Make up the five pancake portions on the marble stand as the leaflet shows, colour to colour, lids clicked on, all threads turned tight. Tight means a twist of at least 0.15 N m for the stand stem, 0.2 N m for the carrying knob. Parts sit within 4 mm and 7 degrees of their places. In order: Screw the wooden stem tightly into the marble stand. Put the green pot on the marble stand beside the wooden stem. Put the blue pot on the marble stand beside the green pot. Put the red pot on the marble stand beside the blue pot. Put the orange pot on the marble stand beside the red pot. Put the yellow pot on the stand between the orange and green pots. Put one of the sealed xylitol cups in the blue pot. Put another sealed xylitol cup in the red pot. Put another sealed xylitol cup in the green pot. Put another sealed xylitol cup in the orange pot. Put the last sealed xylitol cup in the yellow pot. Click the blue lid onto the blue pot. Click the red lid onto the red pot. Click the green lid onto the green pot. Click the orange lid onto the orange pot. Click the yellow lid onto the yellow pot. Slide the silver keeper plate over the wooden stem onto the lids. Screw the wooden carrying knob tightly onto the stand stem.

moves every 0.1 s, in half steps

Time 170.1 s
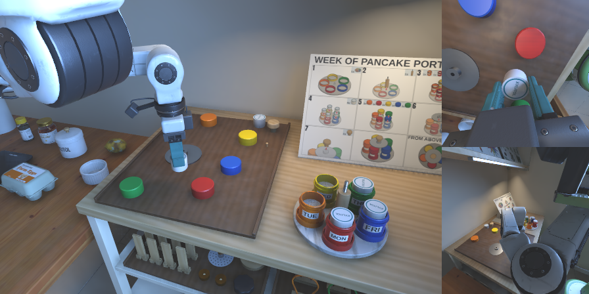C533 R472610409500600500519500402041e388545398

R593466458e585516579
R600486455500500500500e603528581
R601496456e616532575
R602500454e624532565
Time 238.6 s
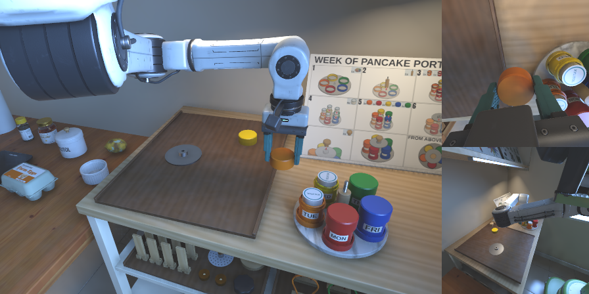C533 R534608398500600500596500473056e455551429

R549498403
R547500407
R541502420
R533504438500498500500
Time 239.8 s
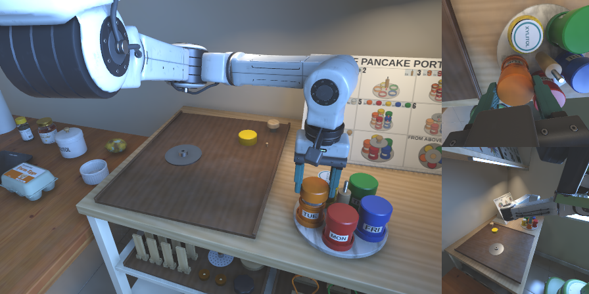C533 R545612376500600500597500474057e479557424

R500520500
R500516500
R500512500
R500506500
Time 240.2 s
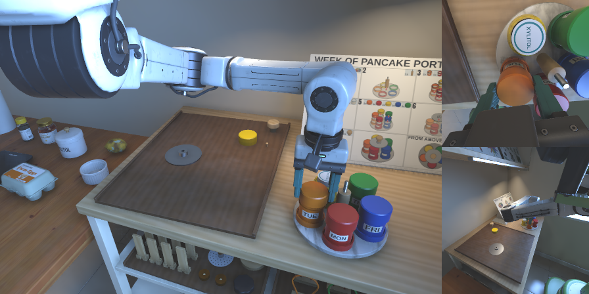C533 R545614376499600500597501474058e478558424

R500506500501500498500
R500506500
hold
hold
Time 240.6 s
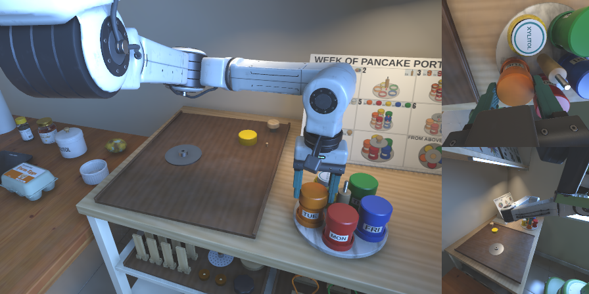C533 R545615376500600500597500474058e478559424

R500498500
R500490500
R500488500
R500490500
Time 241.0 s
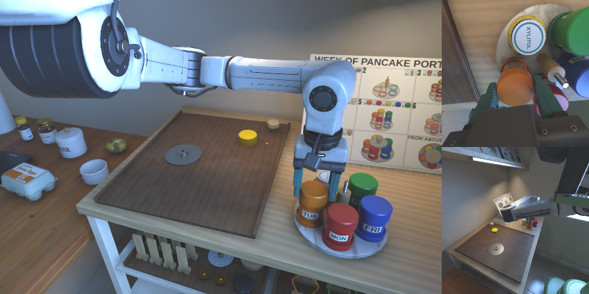C533 R545614376500600500597500474058e478558424

hold
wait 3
R498502499
R499506497
R499508497
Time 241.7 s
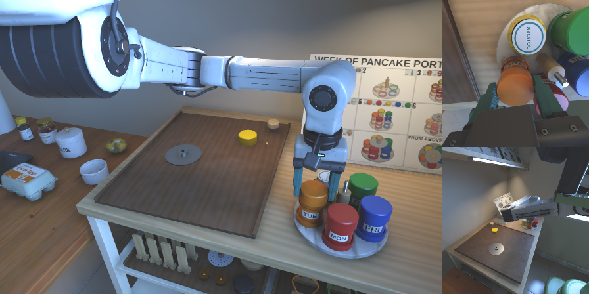C533 R545614376500600500597500474058e478558424

R500508500
hold
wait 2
R500500500500500500490
hold
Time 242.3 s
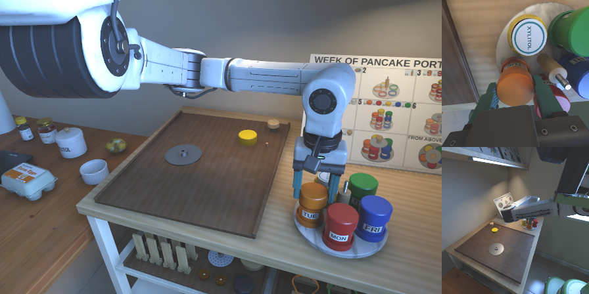C533 R545615376500600500597500474058e478559424

R500502500
R498506499
R498510499
R500512500
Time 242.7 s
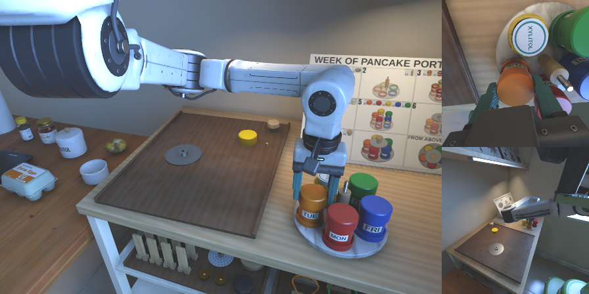C533 R545616376500600500597500474058e478560423

R501514498
R500518500
R500518500
hold
R500514500
R500508500
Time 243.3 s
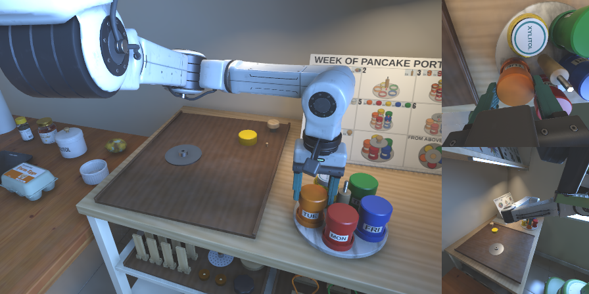C533 R545616376500600500597500474058e478560423

R500500500
R500492500e502490504
R500488500
hold
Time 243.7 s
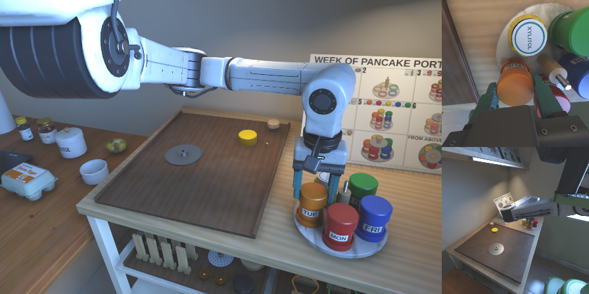C533 R545615376500600500597500474058e478558424

hold
hold
R500502500
R500506500
R500506500
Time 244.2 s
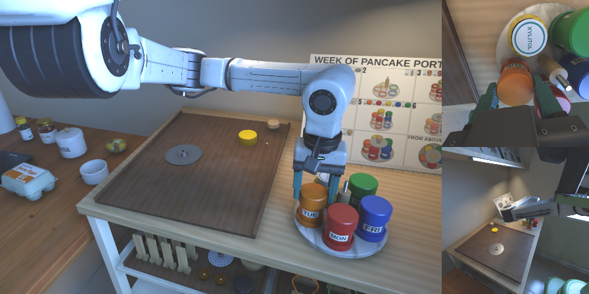C533 R545616376500600500597500474058e478559424

R498506499
hold
hold
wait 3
R501502498
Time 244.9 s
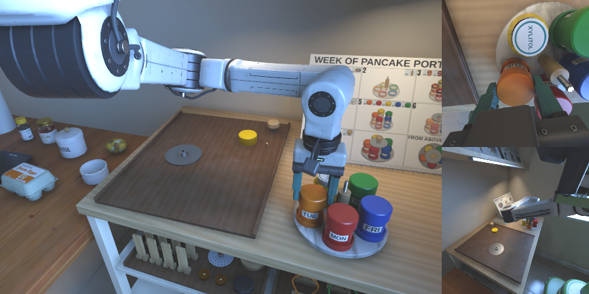C533 R545616376500600500597500474058e478559424

hold
hold
R500502500500500500510
R500502500500500500508
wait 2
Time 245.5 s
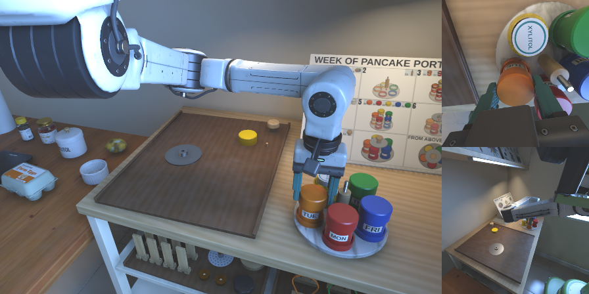C533 R545616376500600501597500474059e478559424

hold
hold
R500494500
R500486500
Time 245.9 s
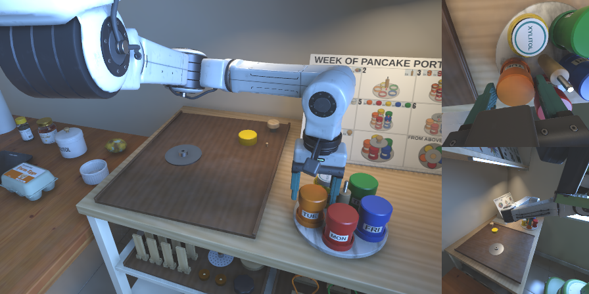C533 R545616376500600500597500474066e478559424

R500472500
R499460502
R494462513500502500500
R489478531500506500500
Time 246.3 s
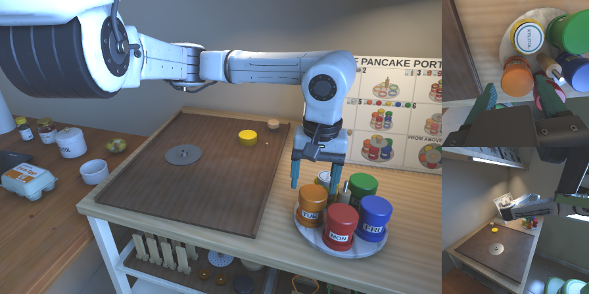C533 R545609378500600500596500473066e478556425

R481492554500510500500e456480515
R475498576500512500500e438478518
R470500592500514500500e429478518
R468500600499514502500e426480514
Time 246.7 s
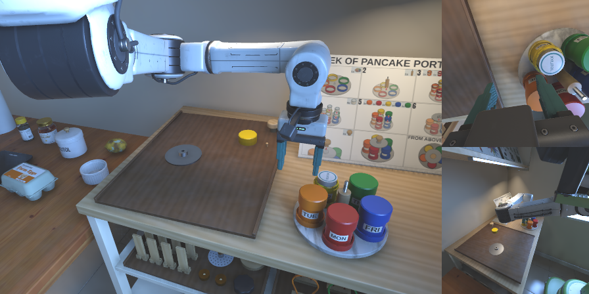C533 R539609394500600500593500464066e466552428

R467498601500516500500e429480509
R464498602500516500500e433480506
R464500602500516500500e441480504
R466500603500516500500e448482501
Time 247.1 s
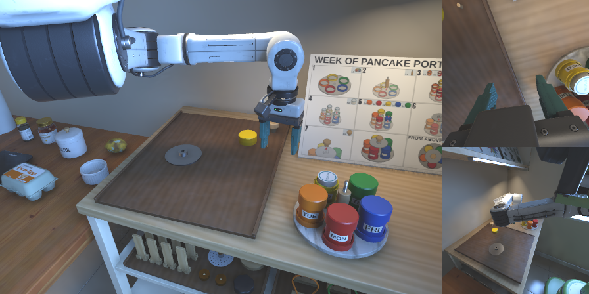C533 R532608416500600500589500454066e452548430

R467500601500516500500e458482500
R467502601502516501500
R467510601502516501500
R468522600501514498500
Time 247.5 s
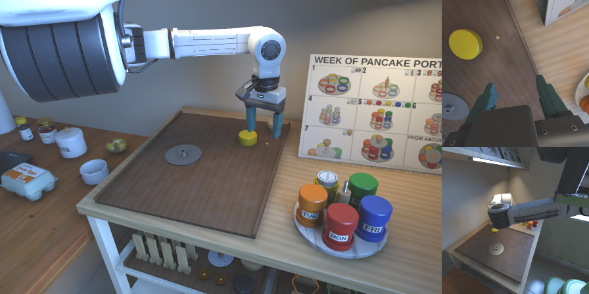C533 R525610438500600500582500443066e444545430

R468538595501514498500
R468548593502514501500e493510496
R471548583502514501500e501508498
R475540572500512500500e505510499
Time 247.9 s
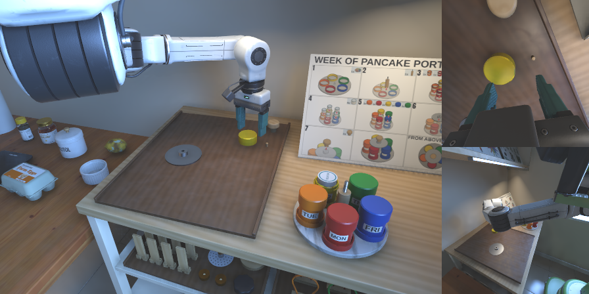C533 R518620457500600500576500435066e442547429

R485526552501508498500
R491512530503504499500
R497502512
R500500504
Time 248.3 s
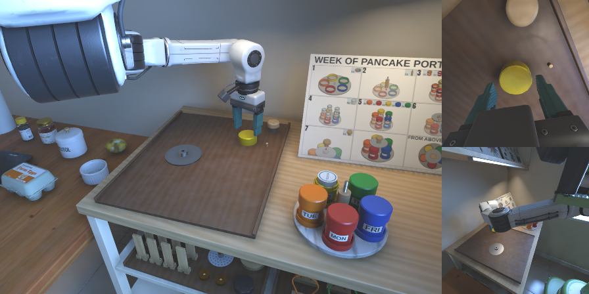C533 R516622463500600500575500433066e442549429

R500498500500500500500
hold
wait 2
R500508500500500500506
R500516500
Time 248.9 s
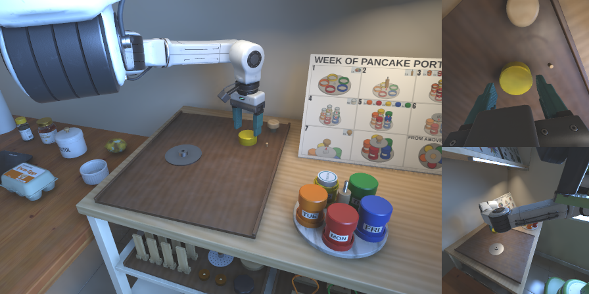C533 R516623463500600500575500433066e443549429

R501526498
R501530498
R498530499
R500522500
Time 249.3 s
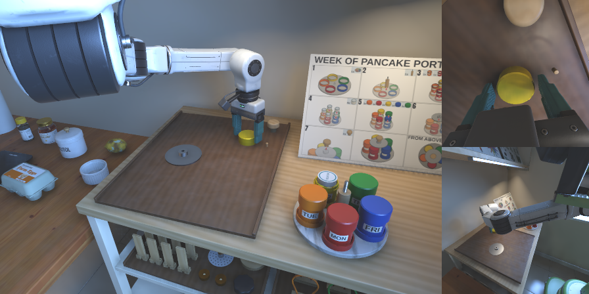C533 R516629463500600500575500433072e444552428

R500512500
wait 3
R500498500500500500481
hold
hold
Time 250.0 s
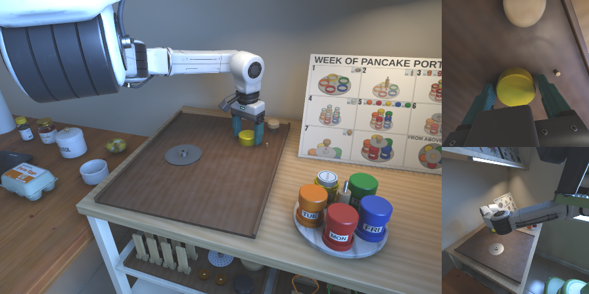C533 R517630463500600500575500433072e444553427

hold
hold
hold
hold
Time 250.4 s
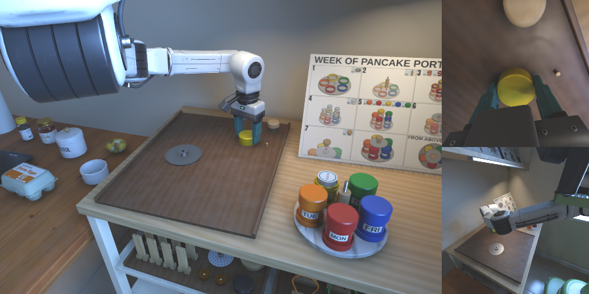C533 R517630463500600500575500433057e444553427

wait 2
R498494499500500500496
R499482497
R505460491500502500500e496474507
R512440479500504500500e494462510
